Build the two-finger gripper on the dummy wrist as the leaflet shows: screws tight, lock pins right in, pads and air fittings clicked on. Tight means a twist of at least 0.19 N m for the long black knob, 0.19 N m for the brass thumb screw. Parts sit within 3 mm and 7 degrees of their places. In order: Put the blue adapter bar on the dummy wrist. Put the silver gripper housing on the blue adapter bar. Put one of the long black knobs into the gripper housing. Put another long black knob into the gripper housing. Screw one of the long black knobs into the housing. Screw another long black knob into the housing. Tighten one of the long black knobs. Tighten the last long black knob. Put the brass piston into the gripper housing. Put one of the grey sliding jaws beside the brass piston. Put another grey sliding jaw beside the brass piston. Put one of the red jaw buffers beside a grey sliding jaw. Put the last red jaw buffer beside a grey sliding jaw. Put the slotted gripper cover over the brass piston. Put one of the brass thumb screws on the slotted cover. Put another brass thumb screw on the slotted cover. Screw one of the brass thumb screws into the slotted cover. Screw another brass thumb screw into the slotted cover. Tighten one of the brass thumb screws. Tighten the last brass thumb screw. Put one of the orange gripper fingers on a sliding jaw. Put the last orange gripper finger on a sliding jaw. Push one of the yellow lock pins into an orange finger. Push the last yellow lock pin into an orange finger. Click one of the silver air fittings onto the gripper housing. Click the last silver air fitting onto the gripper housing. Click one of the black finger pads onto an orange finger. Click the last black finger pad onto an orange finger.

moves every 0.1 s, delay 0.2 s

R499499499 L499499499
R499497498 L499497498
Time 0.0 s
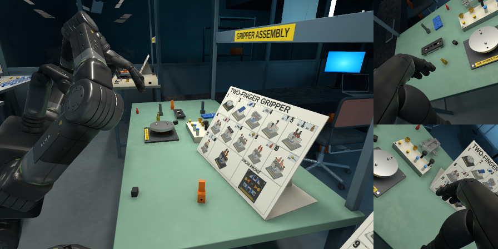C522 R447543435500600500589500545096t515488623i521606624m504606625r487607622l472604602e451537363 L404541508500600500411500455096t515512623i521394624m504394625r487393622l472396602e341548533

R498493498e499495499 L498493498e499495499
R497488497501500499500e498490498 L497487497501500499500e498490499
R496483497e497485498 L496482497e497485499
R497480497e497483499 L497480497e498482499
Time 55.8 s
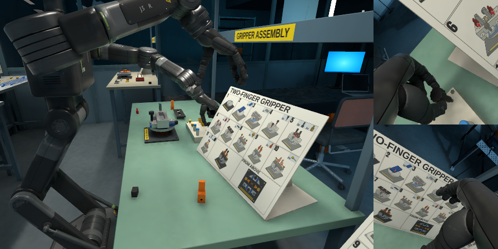C522 R524530401500600500598500521096t515488623i521606624m504606625r487607622l472604602e437505355 L527590480500600501400500506009t515469624i515435625m506457569r491460561l479461555e450522538

hold
hold
Lt502486496m500499498r499499499l500499499
hold
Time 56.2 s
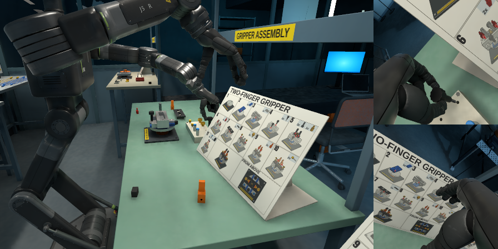C522 R524530401500600500598500521096t515488623i521606624m504606625r487607622l472604602e437505355 L527584480500600501400500506009t515470624i515435625m506456565r491459557l479460552e450522540

L496493502499498500500
L493482503499496500500m500499499r500499499l500499499e500499505
L485473507500490500500e499497511
L472471513500483500500e499493517
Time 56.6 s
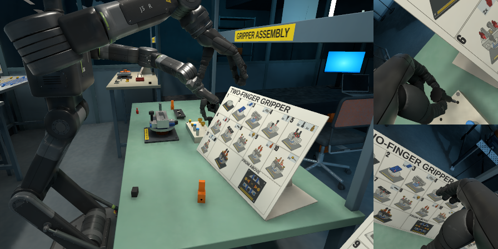C522 R524530401500600500598500521096t515488623i521606624m504606625r487607622l472604602e437505355 L527583480500600500400500505009t515470624i515435625m506456563r490458557l478459551e450521540

L459477519500478500500e498490523
L450483523500475500500
L446492524500474500500
L445496524500474500500e496496518
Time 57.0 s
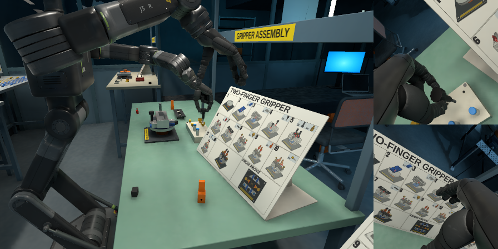C522 R524530401500600500598500521096t515488623i521606624m504606625r487607622l472604602e437505355 L518573484501600500401500485010t515470624i515435625m506455563r490458556l478458550e449519548

L447500523500475501500e497498512
L450502523500476501500e497501510
L456505520500479501500e497504508
L464507516501484501500e499499504
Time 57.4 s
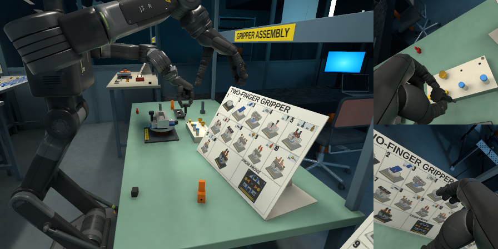C522 R524530401500600500598500521096t515488623i521606624m504606625r487607622l472604602e437505355 L497571493502600499412501453010t515470624i515435625m506455563r490458556l478458550e447518556

L475507511501490501500e500496502
L488505506e500498501
Le500499500
hold
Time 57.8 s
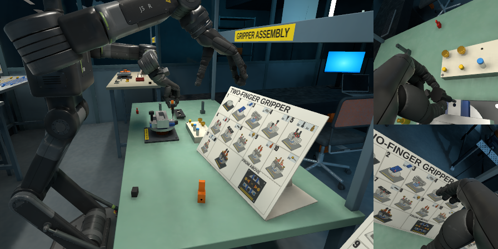C522 R524530401500600500598500521096t515488623i521606624m504606625r487607622l472604602e438505355 L483574498502600499425501434010t515470624i515435625m506455563r490458556l478458550e446518559

hold
L498500500
L498501500501500501500
L499502501
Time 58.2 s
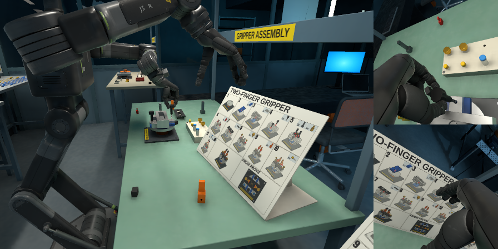C522 R524530401500600500598500521096t515488623i521606624m504606625r487607622l472604602e437504355 L482575499501600500425500434010t515470624i515435625m506455563r490458556l478458550e446518559

L499503501
L499503501
L499503501
hold
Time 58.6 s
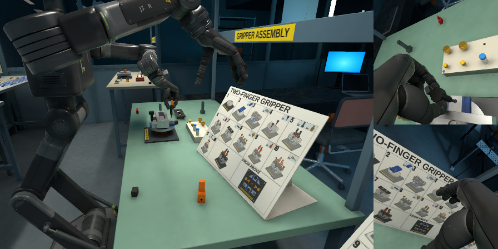C522 R524530401500600500598500521096t515488623i521606624m504606625r487607622l472604602e437504355 L482576499500600501425500434010t515470624i515435625m506455563r490458556l478458550e446518558

hold
hold
L498502501
L498505501499500499500
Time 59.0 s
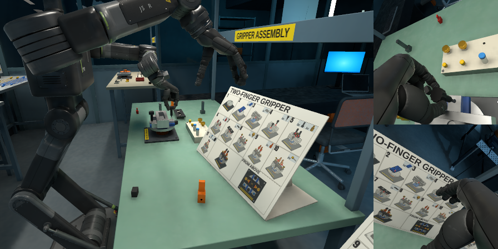C522 R524530401500600500598500521096t515488623i521606624m504606625r487607622l472604602e437504355 L482577499500600501425500434010t515470624i515435625m506455563r490458556l478458550e446519558

L499507501
L499507501
L499506501
L499504500
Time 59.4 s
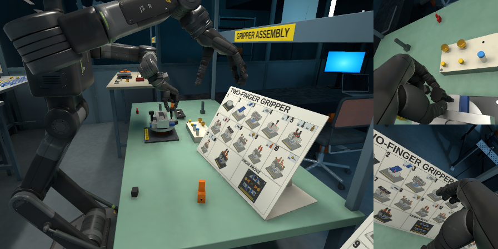C522 R524530401500600500598500521096t515488623i521606624m504606625r487607622l472604602e437504355 L482579499501600500425500433010t515470624i515435625m506455563r490458556l478458550e446520559

L499503500
L499502501
hold
L499500501
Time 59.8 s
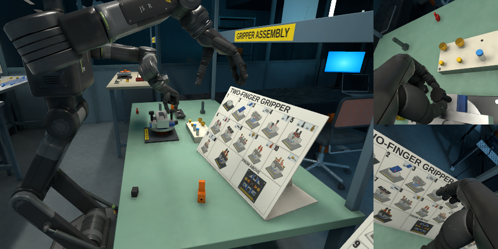C522 R524530401500600500598500521096t515488623i521606624m504606625r487607622l472604602e437504355 L482581499501600500425500434010t515470624i515435625m506455563r490458556l478458550e446522558

hold
hold
L499499501499517500500t500486496r500499500
L499499501498534500500e491487529
L499499502498544500500
